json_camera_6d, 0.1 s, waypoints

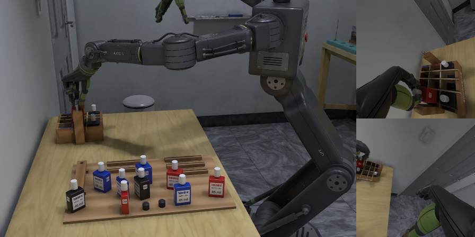R -23 -380 1557, 0 93 37, -93 -13 33, 96, tips 15 -12 123, 21 106 124, 4 106 125, -13 107 122, -28 104 102. L -349 -57 1402, -13 96 26, 75 27 -61, 8, tips 15 -35 124, 24 -57 126, 6 -58 125, -10 -43 56, -22 -41 51. Base. Camera 611, 0 -93 -37
{"right": {"position": [-0.023, -0.380, 1.557], "rotation": [-0.358, 0.349, -0.866, -0.934, -0.131, 0.333], "gripper": 0.096, "thumb": [0.015, -0.012, 0.123], "index": [0.021, 0.106, 0.124], "middle": [0.004, 0.106, 0.125], "ring": [-0.013, 0.107, 0.122], "little": [-0.028, 0.104, 0.102]}, "left": {"position": [-0.349, -0.057, 1.402], "rotation": [0.652, -0.118, 0.749, 0.747, 0.269, -0.608], "gripper": 0.008, "thumb": [0.015, -0.035, 0.124], "index": [0.024, -0.057, 0.126], "middle": [0.006, -0.058, 0.125], "ring": [-0.010, -0.043, 0.056], "little": [-0.022, -0.041, 0.051]}, "base": [0.000, 0.000, 0.000]}

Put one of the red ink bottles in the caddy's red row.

{"right": {"position": [-0.023, -0.380, 1.557], "rotation": [-0.358, 0.348, -0.867, -0.934, -0.132, 0.332], "gripper": 0.096, "thumb": [0.015, -0.012, 0.123], "index": [0.021, 0.106, 0.124], "middle": [0.004, 0.106, 0.125], "ring": [-0.013, 0.107, 0.122], "little": [-0.028, 0.104, 0.102]}, "left": {"position": [-0.348, -0.049, 1.405], "rotation": [0.659, -0.124, 0.742, 0.742, 0.270, -0.613], "gripper": 0.000, "thumb": [0.016, -0.046, 0.121], "index": [0.023, -0.052, 0.123], "middle": [0.006, -0.052, 0.123], "ring": [-0.010, -0.043, 0.055], "little": [-0.021, -0.041, 0.052]}, "base": [0.000, 0.001, 0.000]}
